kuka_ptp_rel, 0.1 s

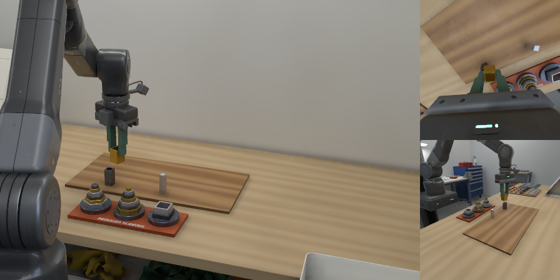R joints -16 48 74 1 58 37, 623 93 912, 0 1 -100, -37 -93 -1, 26. Torso joints 461. Base. Camera -599 -496 1476, 90 25 -37, 28 -96 3

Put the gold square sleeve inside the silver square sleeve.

PTP_REL {A1 1.57, A2 -1.36, A3 2.77, A4 0.21, A5 -1.25, A6 -3.77}
GRIP(16.4)
